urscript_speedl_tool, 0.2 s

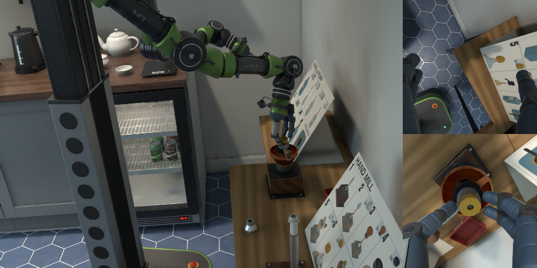R 194 779 1445, 6 99 9, 57 -11 81, 35, tips 0 -27 146, 12 25 146, -12 26 146. L 142 746 2017, 41 91 10, 79 -30 -54, 126, tips 0 75 145, 12 -74 147, -12 -74 147. Base. Camera 974, -5 45 89, 99 10 0

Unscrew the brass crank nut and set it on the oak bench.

speedl(in_tool([0.004, -0.002, 0.000, 0.00, -0.22, 2.03]), a=5) # right
rq_move(184) # right
set_thumb([0.000, 0.000, 0.000]) # right
set_index([0.000, 0.000, 0.000]) # right
set_middle([0.000, 0.000, 0.000]) # right
speedl(in_tool([0.000, 0.000, 0.000, 0.00, 0.00, 0.00]), a=5) # left
rq_move(0) # left
set_thumb([0.000, 0.000, 0.000]) # left
set_index([0.000, 0.000, 0.000]) # left
set_middle([0.000, 0.000, 0.000]) # left
set_base([0.000, 0.000, 0.00])
